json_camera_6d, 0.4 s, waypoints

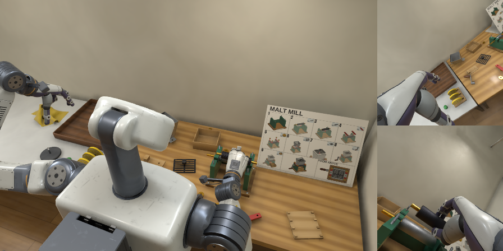R 199 136 1219, 28 2 96, 18 -98 -3, 25, tips 16 25 124, 24 65 125, 6 65 125, -10 43 56, -22 42 51. L -460 -49 1033, 3 78 63, -38 59 -71, 96, tips 15 12 123, 23 -106 124, 6 -106 125, -10 -40 66, -21 -39 60. Base. Camera 1780, -3 -78 -63
{"right": {"position": [0.199, 0.136, 1.219], "rotation": [-0.942, -0.187, 0.278, 0.185, -0.982, -0.035], "gripper": 0.025, "thumb": [0.016, 0.025, 0.124], "index": [0.024, 0.065, 0.125], "middle": [0.006, 0.065, 0.125], "ring": [-0.010, 0.043, 0.056], "little": [-0.022, 0.042, 0.051]}, "left": {"position": [-0.460, -0.049, 1.033], "rotation": [0.924, 0.217, -0.314, -0.380, 0.592, -0.711], "gripper": 0.096, "thumb": [0.015, 0.012, 0.123], "index": [0.023, -0.106, 0.124], "middle": [0.006, -0.106, 0.125], "ring": [-0.010, -0.040, 0.066], "little": [-0.021, -0.039, 0.060]}, "base": [0.000, 0.000, 0.000]}

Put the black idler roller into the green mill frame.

{"right": {"position": [0.187, 0.146, 1.247], "rotation": [-0.937, -0.192, 0.293, 0.170, -0.980, -0.100], "gripper": 0.010, "thumb": [0.020, 0.066, 0.106], "index": [0.022, 0.047, 0.118], "middle": [0.005, 0.047, 0.117], "ring": [-0.010, 0.044, 0.056], "little": [-0.022, 0.042, 0.051]}, "left": {"position": [-0.460, -0.048, 1.032], "rotation": [0.924, 0.217, -0.315, -0.381, 0.592, -0.710], "gripper": 0.096, "thumb": [0.015, 0.012, 0.123], "index": [0.023, -0.106, 0.124], "middle": [0.005, -0.106, 0.125], "ring": [-0.010, -0.040, 0.066], "little": [-0.021, -0.039, 0.060]}, "base": [0.000, 0.000, 0.000]}
